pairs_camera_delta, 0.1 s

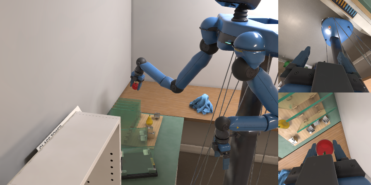R -30 -45 2088, -20 76 61, -83 -46 30, 54. L 426 354 1411, 10 90 41, -14 -40 91, 94. Base. Camera 1060, 2 -92 -40

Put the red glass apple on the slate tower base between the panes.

R: position x=-32 y=-27 z=-38 rotation rx=+3.5 ry=-0.1 rz=+3.0 grip=-10 | L: position x=+0 y=+0 z=+0 | base forward=+0 left=+0 turn_left=+0.0
